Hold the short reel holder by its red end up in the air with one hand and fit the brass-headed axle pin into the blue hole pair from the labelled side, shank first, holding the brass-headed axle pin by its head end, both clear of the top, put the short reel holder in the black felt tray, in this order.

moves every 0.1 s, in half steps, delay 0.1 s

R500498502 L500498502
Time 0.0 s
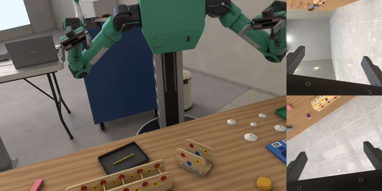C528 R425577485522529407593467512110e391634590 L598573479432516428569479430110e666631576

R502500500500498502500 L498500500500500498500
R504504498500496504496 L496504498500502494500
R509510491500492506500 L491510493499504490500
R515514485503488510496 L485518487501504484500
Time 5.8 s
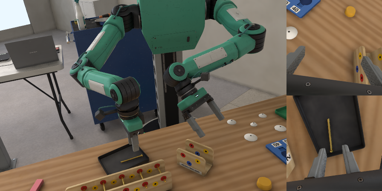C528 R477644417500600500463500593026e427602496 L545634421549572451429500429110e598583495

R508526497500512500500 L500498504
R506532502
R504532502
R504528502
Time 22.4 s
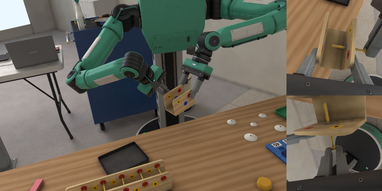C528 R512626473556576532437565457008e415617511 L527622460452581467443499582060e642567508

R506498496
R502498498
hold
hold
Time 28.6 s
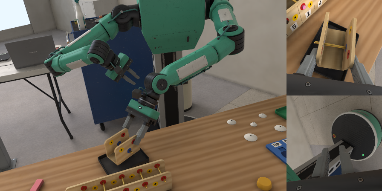C528 R480618495556577531436564458020e384605538 L472640420449572453430497571060e579582496

hold
L502498502498500500500
hold
hold
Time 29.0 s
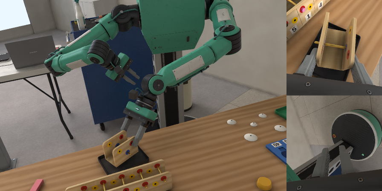C528 R480618495556577531436564458020e384605538 L471641420450572451430500571060e576582496

L500502504
L500506504
L500512504
L500514504
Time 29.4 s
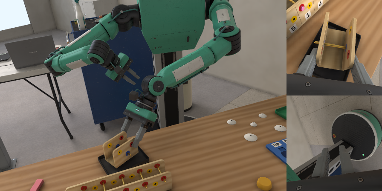C528 R480618495556577531436564458020e384605538 L471642420451572451430500571060e576583496

L502514504
L502510504
L502508502
L502506502
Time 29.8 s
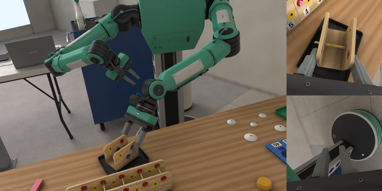C528 R480618495556577531436564458020e384605538 L471646420450572451430500571060e575585497

L502504504
L502504504
hold
L502504504500500500500
hold
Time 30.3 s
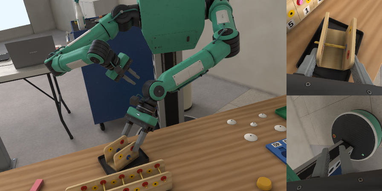C528 R480618495556577531436564458020e384605538 L471646420450571451429500571060e575586497

hold
L502498502500500500500
hold
hold
hold
L502496504
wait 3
L502498502500500500522
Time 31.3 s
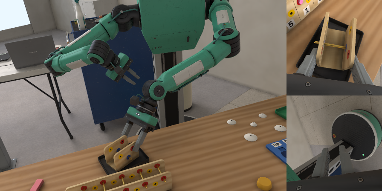C528 R480618495556577531436564458020e384605538 L471646420450571451429500571060e575585497

hold
hold
hold
L502496504
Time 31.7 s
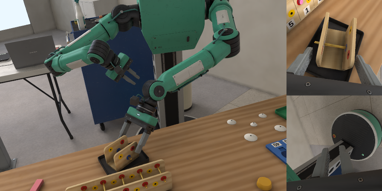C528 R480618495556577531436564458020e384605538 L471646420450572451429500571082e575586497

L504492506
L507484510
L513470515
L519452519
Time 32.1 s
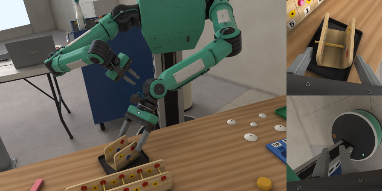C528 R480618495556577531436564458020e384605538 L472644421450572451429500571082e577584496

L522436524
L524432526
L524438524
L520450521
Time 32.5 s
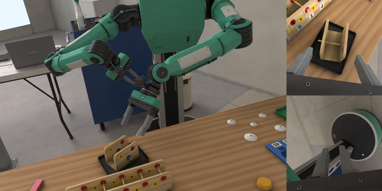C528 R480618495556577531436564458020e384605538 L477631426450571451429500571082e585576494

L513464513
L509478507
L502488506
hold
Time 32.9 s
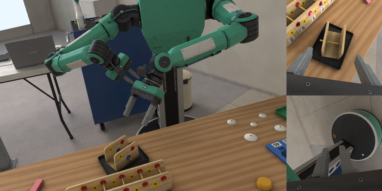C528 R480618495556577531436564458020e384605538 L479624428450571451429500571082e590571494

hold
hold
hold
hold
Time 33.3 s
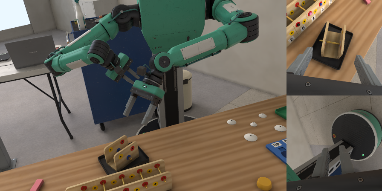C528 R480618495556577531436564458020e384605538 L479624428450571451429500571082e590571494

L502498502
hold
hold
hold
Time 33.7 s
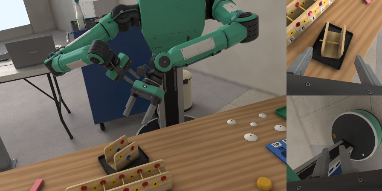C528 R480618495556577531436564458020e384605538 L479624428450572451429500571082e590571494

done
